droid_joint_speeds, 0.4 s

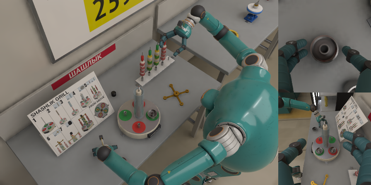R joints 69 57 -12 113 -74 73 -98, 441 -73 453, 22 85 -47, 97 -24 0, 74, tips 0 -46 146, 12 44 147, -12 46 146. L joints 48 72 -51 76 -77 49 -132, 552 401 28, 36 -35 -86, -70 -72 0, 70, tips 0 44 145, 12 -43 147, -12 -43 147. Torso joints 473. Base. Camera 91 804 1334, 31 -51 -80, -86 -51 0

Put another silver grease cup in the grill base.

[0.00, 0.00, 0.00, 0.00, 0.00, 0.00, 0.00, 0.41, 0.000, 0.000, 0.000, 0.000, 0.000, 0.000, 0.000, 0.000, 0.000, -0.01, -0.03, 0.00, -0.04, 0.01, -0.01, -0.04, 0.46, 0.000, -0.005, 0.000, 0.000, 0.004, -0.001, 0.000, 0.004, 0.000, 0.000, 0.000, 0.000, 0.000]
